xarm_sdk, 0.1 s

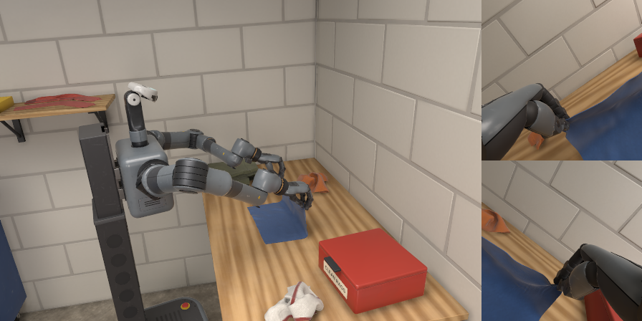R 581 -322 144, 34 5 -94, 94 -9 33, 0, tips 14 43 122, 24 47 124, 6 51 126, -13 47 121. L 623 -56 142, 29 -17 -94, -92 23 -33, 0, tips 17 -40 124, 24 -52 125, 6 -47 124, -13 -48 121. Base. Camera -79 -1425 844, 33 87 -37, 92 -38 -6
right.set_servo_cartesian([580.7, -322.3, 143.9, 160.6, -4.8, 86.0])
right.set_gripper_position(0)
right.move_thumb(13.5, 42.7, 122.4)
right.move_index(23.5, 47.4, 123.9)
right.move_middle(5.6, 51.2, 125.9)
right.move_ring(-12.6, 47.4, 121.0)
left.set_servo_cartesian([622.5, -55.9, 142.1, -160.9, -5.1, -106.0])
left.set_gripper_position(0)
left.move_thumb(17.2, -40.3, 123.9)
left.move_index(23.9, -52.5, 125.3)
left.move_middle(5.6, -46.6, 124.3)
left.move_ring(-12.6, -47.9, 121.2)
base.move(0.0, 0.0, 0.0)

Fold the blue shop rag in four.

right.set_servo_cartesian([555.9, -317.2, 133.7, 159.0, -4.8, 86.2])
right.move_thumb(22.6, 79.6, 100.5)
right.move_index(21.8, 25.4, 112.1)
right.move_middle(5.6, 36.8, 117.7)
right.move_ring(-12.2, 48.1, 121.0)
left.set_servo_cartesian([598.3, -50.7, 131.5, -159.1, -5.0, -106.2])
left.move_thumb(23.3, -80.2, 100.9)
left.move_index(21.8, -26.8, 111.9)
left.move_middle(5.6, -34.6, 117.0)
left.move_ring(-13.1, -48.1, 121.2)
